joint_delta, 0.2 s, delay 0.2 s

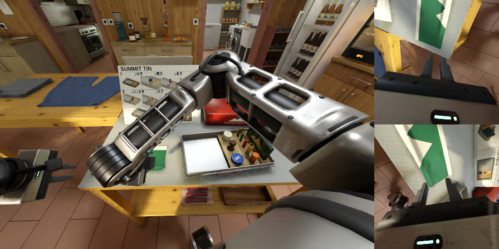R joints 93 4 -109 112 -117 95 50, 381 -6 87, 49 -23 -84, 73 -41 54, 44. L joints 105 67 -120 128 -117 52 -43, 429 222 104, 45 -19 -87, -81 34 -48, 18. Torso joints 393. Base. Head -24 43. Camera 116 -34 472, 67 -30 -68, -41 -91 0

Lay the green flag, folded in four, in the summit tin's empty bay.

R471496551410553510577500 L620620534514757741293500 B500500500
